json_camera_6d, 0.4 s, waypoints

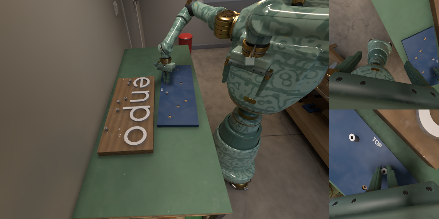R 14 -193 1079, 4 85 53, -83 -27 49, 14. L 265 -84 559, 6 68 73, -75 -45 49, 110. Base. Camera 698, -6 -68 -73
{"right": {"position": [0.014, -0.193, 1.079], "rotation": [-0.555, 0.461, -0.693, -0.831, -0.265, 0.489], "gripper": 0.014}, "left": {"position": [0.265, -0.084, 0.559], "rotation": [-0.664, 0.571, -0.483, -0.745, -0.454, 0.489], "gripper": 0.110}, "base": [0.000, 0.000, 0.000]}

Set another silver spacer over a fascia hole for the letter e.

{"right": {"position": [0.014, -0.190, 1.083], "rotation": [-0.540, 0.471, -0.698, -0.842, -0.323, 0.433], "gripper": 0.000}, "left": {"position": [0.265, -0.084, 0.559], "rotation": [-0.664, 0.571, -0.483, -0.745, -0.454, 0.489], "gripper": 0.110}, "base": [0.000, 0.000, 0.001]}
